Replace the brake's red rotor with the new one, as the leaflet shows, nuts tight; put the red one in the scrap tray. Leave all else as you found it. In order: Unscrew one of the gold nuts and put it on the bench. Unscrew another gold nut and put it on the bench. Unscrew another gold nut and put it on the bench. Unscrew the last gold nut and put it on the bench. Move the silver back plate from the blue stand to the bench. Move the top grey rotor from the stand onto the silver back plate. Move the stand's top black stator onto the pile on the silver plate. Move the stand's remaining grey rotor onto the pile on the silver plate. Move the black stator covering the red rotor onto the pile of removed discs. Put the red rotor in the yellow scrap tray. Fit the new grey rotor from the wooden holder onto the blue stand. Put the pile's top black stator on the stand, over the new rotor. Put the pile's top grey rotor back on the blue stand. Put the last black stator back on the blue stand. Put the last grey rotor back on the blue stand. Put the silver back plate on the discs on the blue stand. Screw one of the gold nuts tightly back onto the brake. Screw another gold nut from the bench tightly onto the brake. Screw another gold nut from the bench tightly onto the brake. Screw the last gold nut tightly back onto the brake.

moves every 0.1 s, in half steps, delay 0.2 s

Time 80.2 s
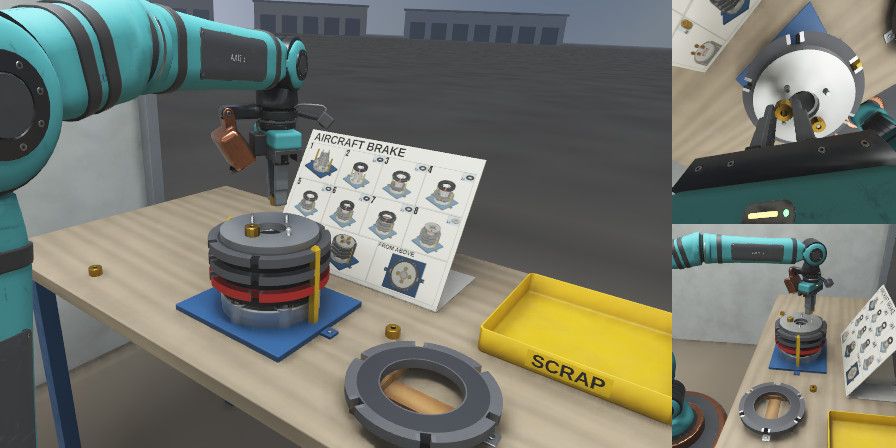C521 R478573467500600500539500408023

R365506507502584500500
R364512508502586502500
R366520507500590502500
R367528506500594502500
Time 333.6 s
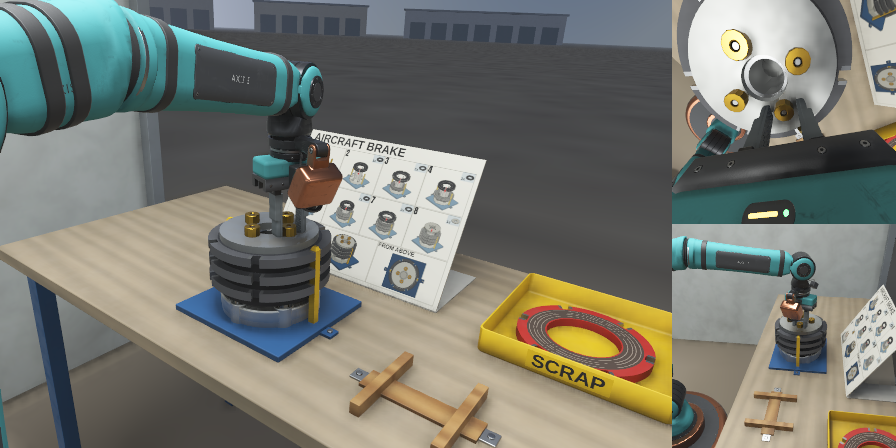C521 R486582451500600500583500556034

R499412497500500500540
R499392497500500500540
R498386499500500500540
R498404499
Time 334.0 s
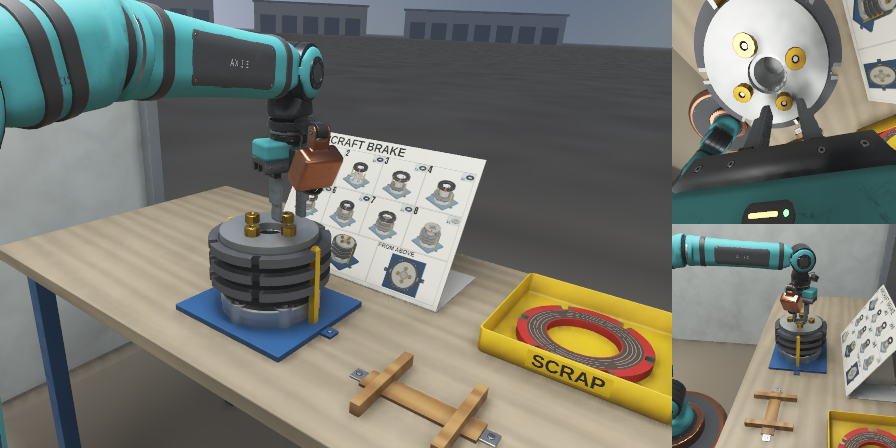C521 R486573451500600500583500556040

R498430499
R498462499
hold
hold
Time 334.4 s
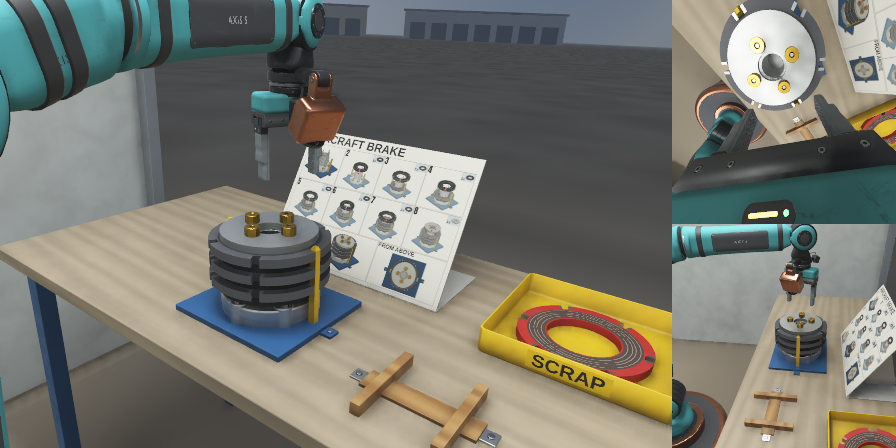C521 R486556451500600500583500556080

hold
hold
R499498497
hold
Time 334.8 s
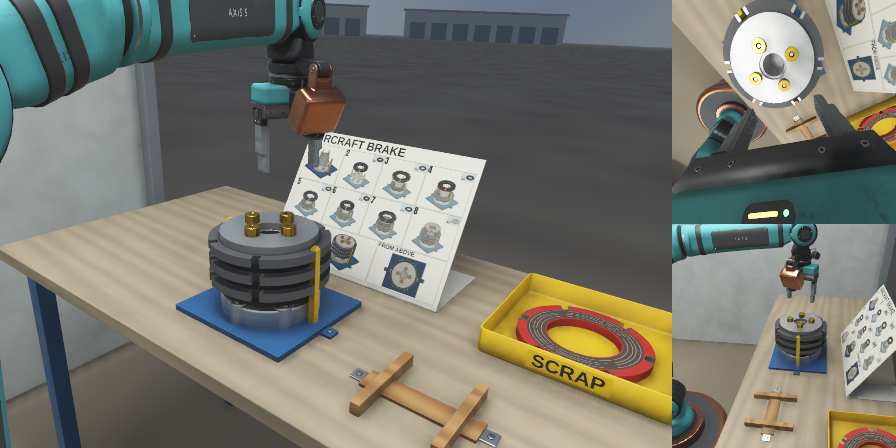C521 R486554451500600500583500556080

hold
hold
hold
hold
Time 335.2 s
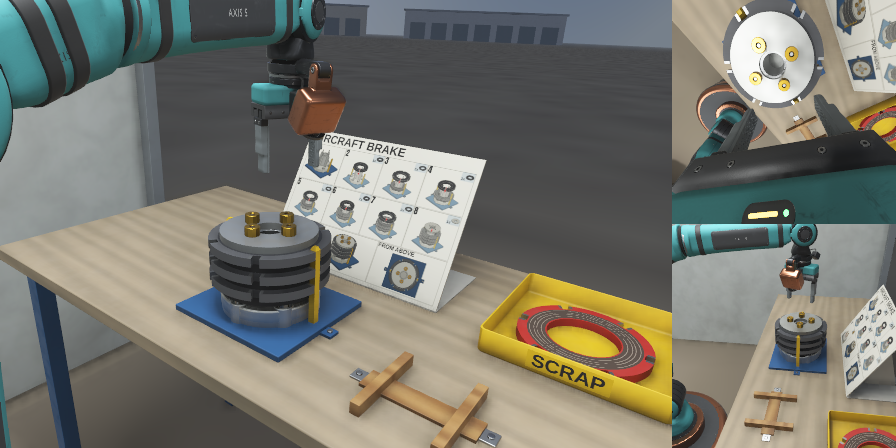C521 R486554451500600500583500556080

hold
hold
hold
hold
